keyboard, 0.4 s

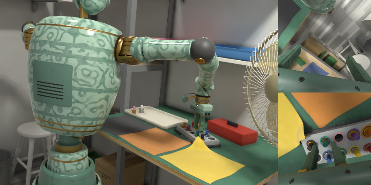R 313 440 1306, -1 100 2, -37 -2 93, 31. L -323 286 1632, 0 100 0, -95 0 33, 110. Base. Camera 519, 2 22 97, 100 -8 0

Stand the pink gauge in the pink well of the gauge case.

R> a1 r6 w1
